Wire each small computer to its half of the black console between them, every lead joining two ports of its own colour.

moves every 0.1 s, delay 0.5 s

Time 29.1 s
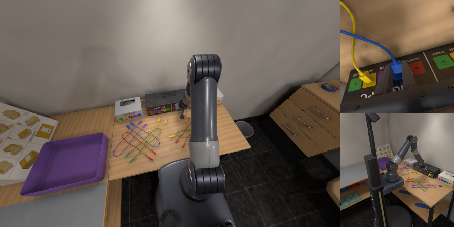C553 R519681396490589545402500478019e528553332 E488553

R498500509
R498500510
R498500512
R498500513
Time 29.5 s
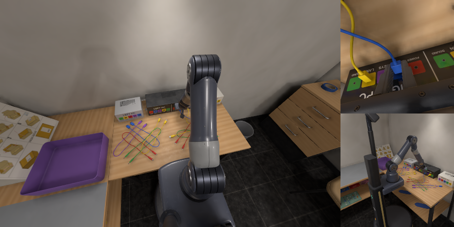C553 R518681397490589545402500478019e527554333 E488553

R500500501501500500500
hold
hold
hold
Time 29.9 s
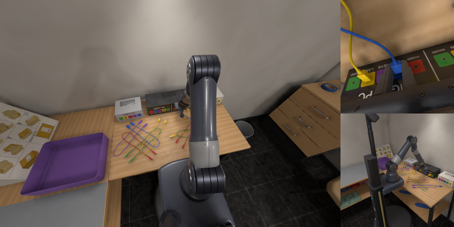C553 R518681398490589544402500478019e527554334 E488553

hold
hold
R500499501501500500510
R500499500
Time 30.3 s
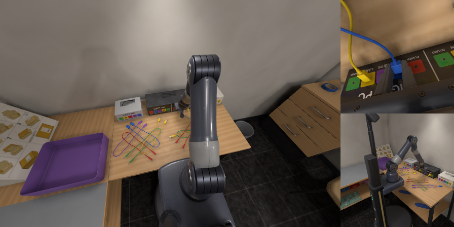C553 R518681397490589544402500478019e527554333 E488553

hold
R501497498
R501487496
R505478494499502500525
R520479492497508500500
R537484491495514500500
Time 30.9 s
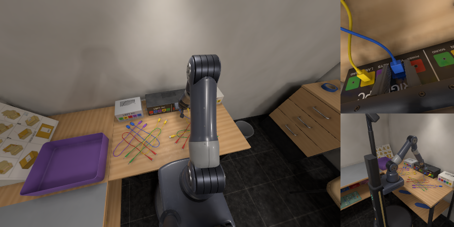C553 R518681397490589545402500478029e527554333 E488553

R548492495493516499500
R554498501493517499500
R556501503493518500500
R556500503493518501500
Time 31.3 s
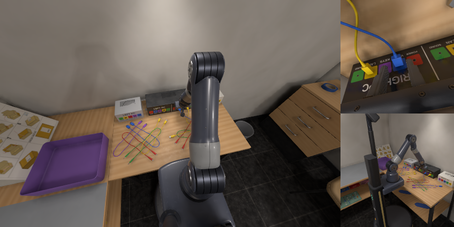C553 R520675396491589544402500481042e528550329 E488553

R556500503493518501500
R555500503493517501500
R554500504493517502500
R554500503494517502500
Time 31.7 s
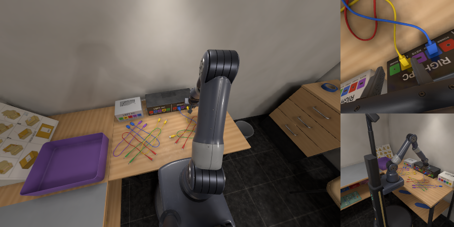C553 R541672395502593536400500506054e536547326 E488553

R554501503494517502500
R550503503494517503500
R540510502496513502500
R526516501498508501500
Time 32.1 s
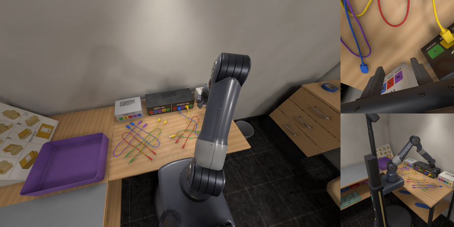C553 R566672397507597524405499532054e547551328 E488553

R512516501499504501500
R503513500
R499507499
hold
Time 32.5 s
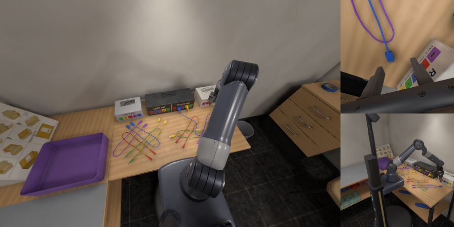C553 R589674399508599513417499555054e559559332 E488553

hold
hold
hold
hold
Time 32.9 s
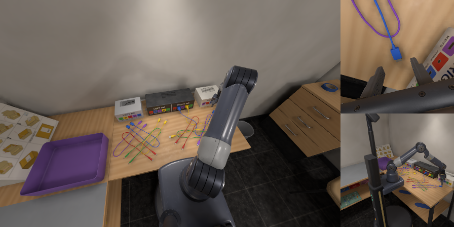C553 R594681399507599511420499560054e564566335 E488553

R499499499
hold
R499499500
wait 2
R497511496499499500477
R496522494499497500500
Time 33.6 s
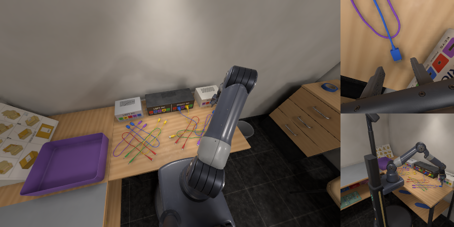C553 R593681399507599511420499559054e564566335 E488553

R497524496
R499518498
R499513499
R500507500
